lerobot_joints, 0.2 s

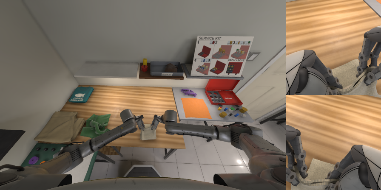R joints 32 44 -77 111 30 -54 95, 453 -79 84, -39 42 -82, 90 -2 -44, 0, tips 17 40 135, 26 54 136, 8 55 137, -11 47 128. L joints 18 23 -56 106 25 -72 74, 451 -1 84, -41 -40 -82, -90 3 44, 0, tips 16 -37 135, 25 -52 135, 8 -54 137, -11 -51 131. Torso joints 920. Base. Head 0 48. Camera 134 -1 836, 67 0 -75, 0 -100 0
{"right_j1.pos": 31.5, "right_j2.pos": 43.9, "right_j3.pos": -76.6, "right_j4.pos": 111.4, "right_j5.pos": 30.1, "right_j6.pos": -54.3, "right_j7.pos": 95.1, "right_grip.pos": 0, "right_thumb_x.pos": 16.7, "right_thumb_y.pos": 39.8, "right_thumb_z.pos": 134.9, "right_index_x.pos": 26.1, "right_index_y.pos": 53.9, "right_index_z.pos": 135.7, "right_middle_x.pos": 7.7, "right_middle_y.pos": 55.2, "right_middle_z.pos": 136.5, "right_ring_x.pos": -11.3, "right_ring_y.pos": 47.5, "right_ring_z.pos": 128.4, "left_j1.pos": 17.7, "left_j2.pos": 23.0, "left_j3.pos": -55.7, "left_j4.pos": 106.1, "left_j5.pos": 25.3, "left_j6.pos": -71.8, "left_j7.pos": 74.1, "left_grip.pos": 0, "left_thumb_x.pos": 16.2, "left_thumb_y.pos": -36.6, "left_thumb_z.pos": 135.2, "left_index_x.pos": 25.3, "left_index_y.pos": -51.8, "left_index_z.pos": 135.0, "left_middle_x.pos": 7.6, "left_middle_y.pos": -54.4, "left_middle_z.pos": 136.6, "left_ring_x.pos": -11.2, "left_ring_y.pos": -51.2, "left_ring_z.pos": 131.2, "t1.pos": 919.5, "forward.pos": 0.0, "left.pos": 0.0, "turn_left.pos": 0.0, "pan.pos": -0.1, "tilt.pos": 48.1}

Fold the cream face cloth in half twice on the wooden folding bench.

{"right_j1.pos": 32.6, "right_j2.pos": 43.3, "right_j3.pos": -76.9, "right_j4.pos": 109.2, "right_j5.pos": 33.3, "right_j6.pos": -53.4, "right_j7.pos": 93.7, "right_grip.pos": 0, "right_thumb_x.pos": 23.6, "right_thumb_y.pos": 85.2, "right_thumb_z.pos": 109.6, "right_index_x.pos": 17.1, "right_index_y.pos": 28.3, "right_index_z.pos": 121.8, "right_middle_x.pos": 4.9, "right_middle_y.pos": 38.4, "right_middle_z.pos": 127.5, "right_ring_x.pos": -11.3, "right_ring_y.pos": 46.8, "right_ring_z.pos": 128.1, "left_j1.pos": 18.8, "left_j2.pos": 22.5, "left_j3.pos": -55.5, "left_j4.pos": 103.9, "left_j5.pos": 27.3, "left_j6.pos": -72.0, "left_j7.pos": 73.4, "left_grip.pos": 0, "left_thumb_x.pos": 23.2, "left_thumb_y.pos": -84.6, "left_thumb_z.pos": 109.2, "left_index_x.pos": 17.0, "left_index_y.pos": -27.8, "left_index_z.pos": 122.0, "left_middle_x.pos": 4.7, "left_middle_y.pos": -38.4, "left_middle_z.pos": 127.7, "left_ring_x.pos": -11.2, "left_ring_y.pos": -51.9, "left_ring_z.pos": 131.3, "t1.pos": 919.5, "forward.pos": 0.0, "left.pos": 0.0, "turn_left.pos": 0.0, "pan.pos": 0.0, "tilt.pos": 48.0}
